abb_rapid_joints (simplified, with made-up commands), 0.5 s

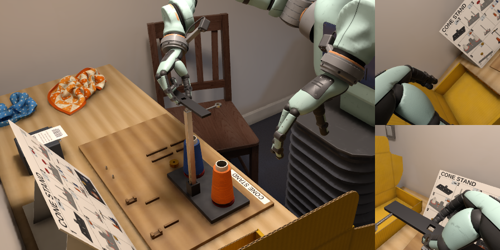R joints 111 63 -94 98 116 -33 62, 563 -42 314, -13 60 -79, 97 25 3, 10, tips 13 24 104, 13 55 105, 6 37 53. L joints 89 84 -51 113 113 -101 83, 499 269 360, 0 0 -100, -100 0 0, 81, tips 13 10 103, 18 -89 104, 3 -90 105. Torso joints 241. Base. Camera 892 671 747, -36 -76 -54, -88 46 -6
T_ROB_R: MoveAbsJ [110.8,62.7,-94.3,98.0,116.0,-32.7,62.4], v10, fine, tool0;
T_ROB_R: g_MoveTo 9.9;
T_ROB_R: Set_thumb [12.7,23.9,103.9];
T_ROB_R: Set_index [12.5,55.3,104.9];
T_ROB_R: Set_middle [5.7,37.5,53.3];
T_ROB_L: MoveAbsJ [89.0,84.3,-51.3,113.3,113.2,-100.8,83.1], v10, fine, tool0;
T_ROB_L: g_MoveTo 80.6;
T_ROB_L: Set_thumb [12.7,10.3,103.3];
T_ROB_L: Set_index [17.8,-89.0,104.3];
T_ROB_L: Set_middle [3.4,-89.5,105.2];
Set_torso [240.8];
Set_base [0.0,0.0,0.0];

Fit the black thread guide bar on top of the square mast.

T_ROB_R: MoveAbsJ [110.9,63.9,-96.2,101.1,111.6,-30.4,65.6], v40, fine, tool0;
T_ROB_R: g_MoveTo 0.0;
T_ROB_R: Set_thumb [14.5,38.9,99.2];
T_ROB_R: Set_index [14.9,40.4,100.0];
T_ROB_R: Set_middle [5.7,37.6,53.3];
T_ROB_L: MoveAbsJ [89.0,84.2,-51.3,113.3,113.1,-100.8,83.1], v10, fine, tool0;
Set_base [0.0,0.1,0.0];
